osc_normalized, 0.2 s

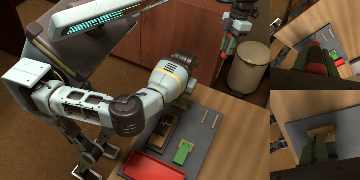R 455 77 901, 0 1 -100, 100 -1 0, 7. L 563 229 1088, 0 -34 -94, 69 -68 25, 29. Base. Camera 652 -632 1821, -31 56 -77, 88 48 0

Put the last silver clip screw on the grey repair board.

[0.003, 0.009, -0.008, 0.000, 0.000, 0.000, 1.00, 0.000, 0.000, 0.000, 0.000, 0.000, 0.000, 1.00, 0.000, 0.000, 0.000]
